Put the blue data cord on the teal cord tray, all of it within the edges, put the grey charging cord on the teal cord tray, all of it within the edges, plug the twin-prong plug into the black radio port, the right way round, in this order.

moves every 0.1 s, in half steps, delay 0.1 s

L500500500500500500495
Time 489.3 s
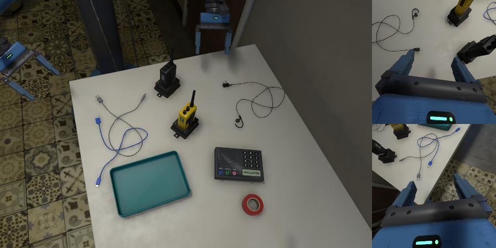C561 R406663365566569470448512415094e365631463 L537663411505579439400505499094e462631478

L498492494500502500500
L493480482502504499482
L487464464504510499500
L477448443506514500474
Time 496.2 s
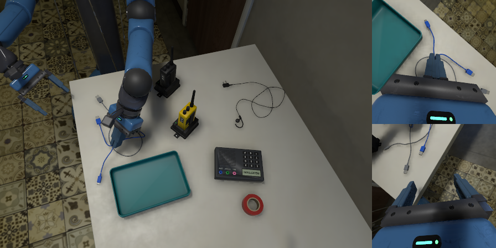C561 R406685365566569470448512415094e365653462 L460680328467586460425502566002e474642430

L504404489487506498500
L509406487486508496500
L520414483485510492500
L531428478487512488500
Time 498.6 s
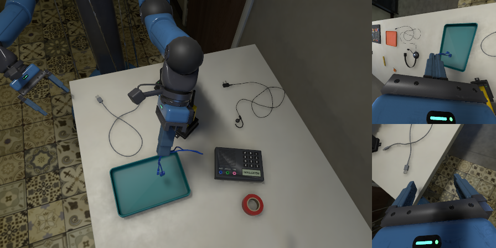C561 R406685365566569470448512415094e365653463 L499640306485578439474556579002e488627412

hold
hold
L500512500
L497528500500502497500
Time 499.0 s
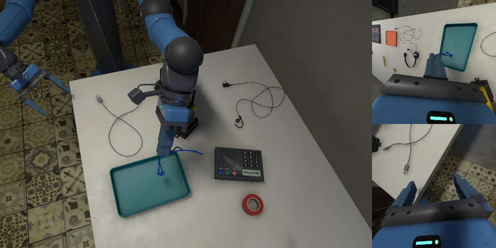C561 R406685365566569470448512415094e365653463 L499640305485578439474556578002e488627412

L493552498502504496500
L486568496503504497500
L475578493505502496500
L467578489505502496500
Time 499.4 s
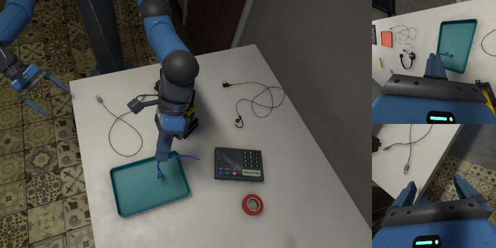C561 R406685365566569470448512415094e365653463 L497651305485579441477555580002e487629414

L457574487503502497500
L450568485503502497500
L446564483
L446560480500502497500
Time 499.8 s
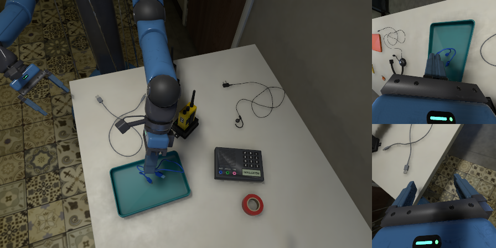C561 R406685365566569470448512415094e365653463 L486670301486582444480553582002e481629413

L452560484
L458560488502500499500
L468558491503498500500
L475552493
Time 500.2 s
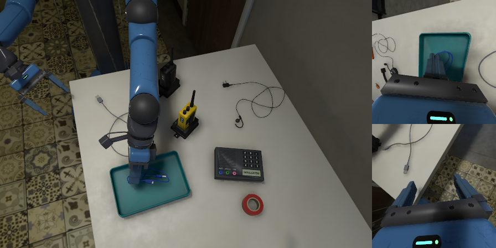C561 R406685365566569470448512415094e365653463 L476683298487582445481552583002e476626409

L483540496
L489524496
L494512500503500500500
hold
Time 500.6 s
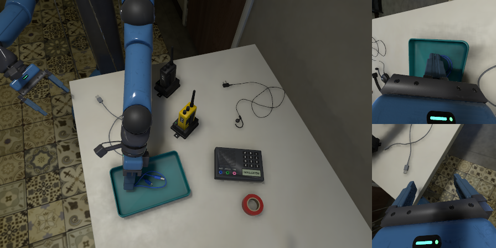C561 R406685365566569470448512415094e365653463 L473691297487583446480552583002e475623406

L501498502500500500500
hold
hold
hold
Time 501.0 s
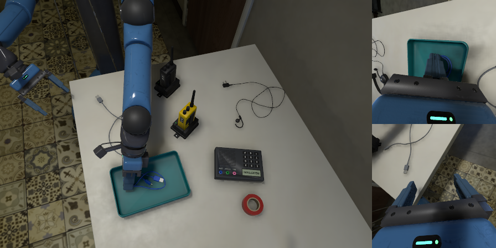C561 R406685365566569470448512415094e365653463 L473691297487583446480551584002e475623406

hold
L500500500500500500515
hold
hold
hold
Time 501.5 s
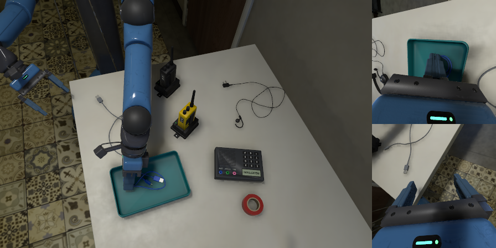C561 R406685365566569470448512415094e365653463 L473691297487583446480551584005e475623406

hold
hold
hold
hold
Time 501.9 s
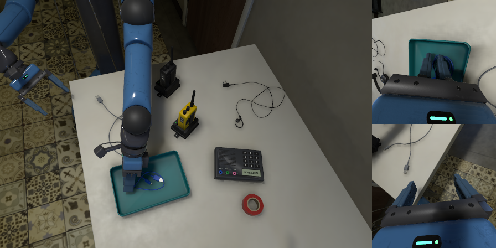C561 R406685365566569470448512415094e365653463 L473691297487583446480552583017e475623406

hold
hold
L501492507
L503478516
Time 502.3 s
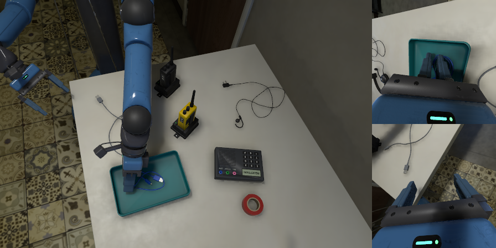C561 R406685365566569470448512415094e365653463 L473691297487583446480551583017e475623406

L506458529499502498500
L507444542499506496503
L502448554501514489500
L494460561501522483505
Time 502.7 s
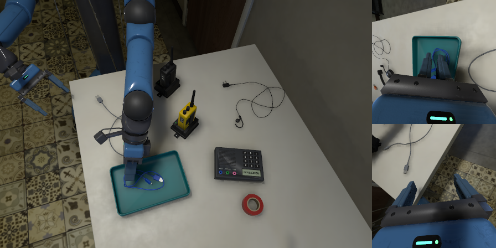C561 R406685365566569470448512415094e365653462 L474681304487583446484552584017e475631415

L485476566500534476500
L479490568501544467503
L475498569500550463500
L474500570500552460500
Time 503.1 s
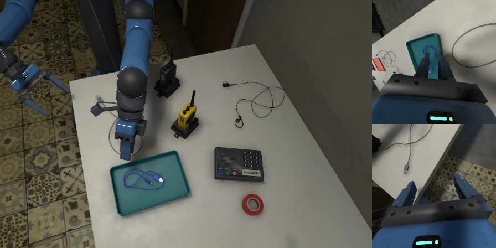C561 R406685365566569470448512415094e365653462 L470677321491586449524551582025e472642429

L473504573500552460500
L475506572501552462503
L475508572501552462500
L474512570500552460500
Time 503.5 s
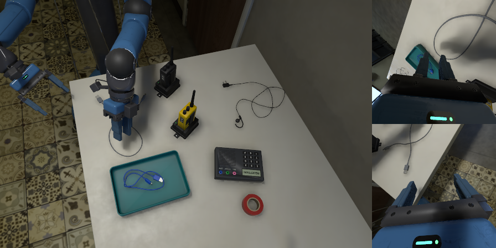C561 R406685365566569470448512415094e365653462 L465677335496588452562540567028e470647439

L475516569500550460500
L475514569500550463500
L477514568501550465500
L478514564500546466500
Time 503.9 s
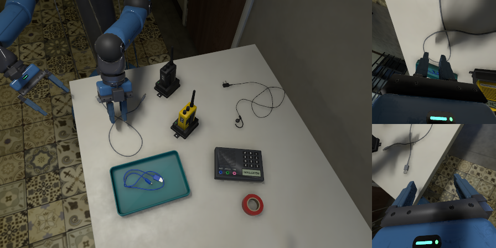C561 R406685365566569470448512415094e365653462 L459681352504587452594514532028e468652457

L482510547499534474500
L489506528501522483500
L495504512501510492500
L498502504
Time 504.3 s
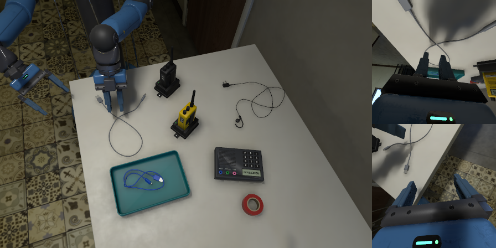C561 R406685365566569470448512415094e365653462 L456682359507587450599500514028e468653463

hold
hold
hold
L502508499
L502518496
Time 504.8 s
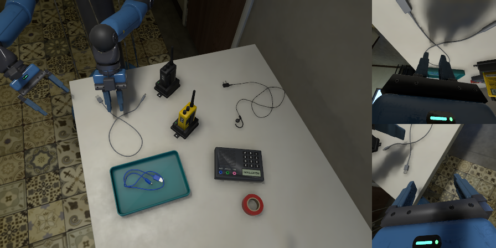C561 R406685365566569470448512415094e365653463 L456683359507586450599500514028e468653464

L502530493
L502536490
L502536490
L503530492
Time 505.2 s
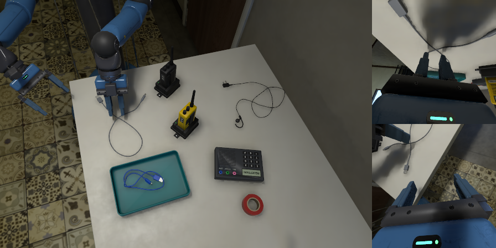C561 R406685365566569470448512415094e365653463 L457690358507587450599500514028e469653464

L502520496
L500512497
hold
hold
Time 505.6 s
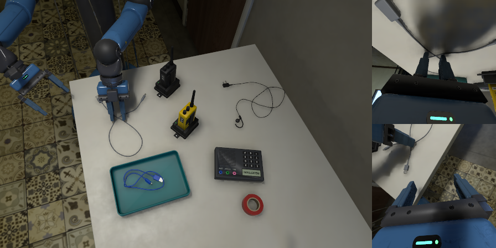C561 R406685365566569470448512415094e365653463 L457693357507586450599500514028e469653464

L500504500
L500504500500500500472
hold
hold
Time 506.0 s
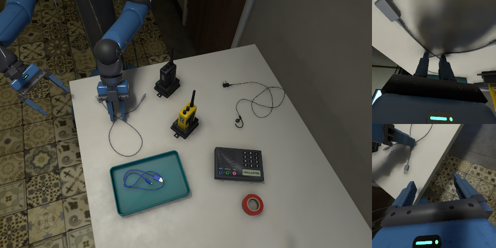C561 R406685365566569470448512415094e365653463 L457693357507586450599500514028e469653464

hold
hold
hold
hold
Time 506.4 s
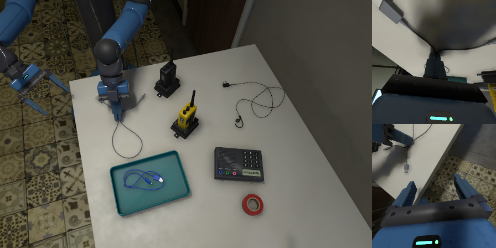C561 R406685365566569470448512415094e365653463 L457693357507586450599500514002e469653464

hold
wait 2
L500498497
L500492497
L500478494500502500500
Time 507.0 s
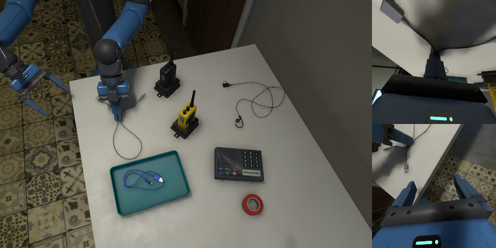C561 R406685365566569470448512415094e365653463 L457693357507586450599500514002e469653464

L501464492500504497500
L502448487499508496500
L503436482496512493500
L502424472495518488500
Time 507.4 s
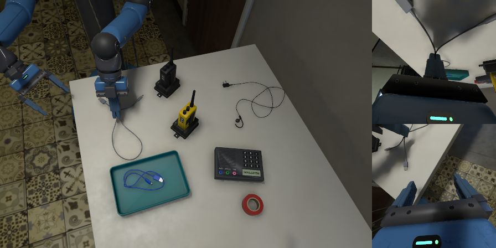C561 R406685365566569470448512415094e365653462 L458682354507585448600497508002e468653460

L504416465495522485500
L504412459494528484500
L503412455494532481500
L505418454494534478500
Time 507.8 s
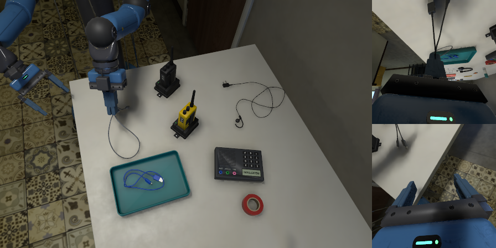C561 R406685365566569470448512415094e365653463 L458665346506583444599486491002e467651452

L508424451493536477500
L511438446495540476500
L513450441496542471500
L517464437498544467500
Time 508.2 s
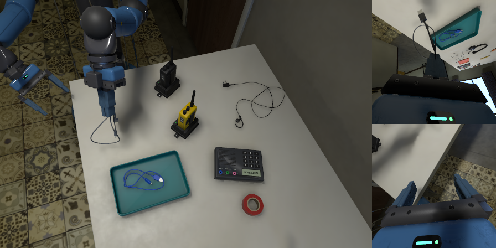C561 R406685365566569470448512415094e365653463 L461649333504579439585465460002e466645436

L522474436500546466500
L523482435501546465500
L522488434500548463500
L523492432500548463500
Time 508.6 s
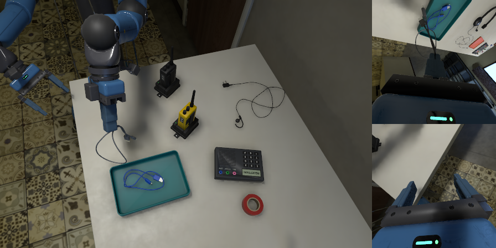C561 R406685365566569470448512415094e365653463 L465645320504579439559449437002e467640426

L526494432501548462500
L523494438501546465500
L520494443501540467500
L518496453501532473500
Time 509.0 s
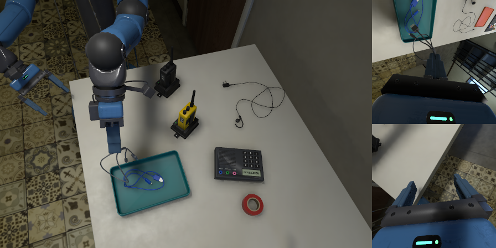C561 R406685365566569470448512415094e365653463 L471644304503579439513439422002e470630413

L512496465500526479500
L509498477500518487500
L505498485499510493500
hold
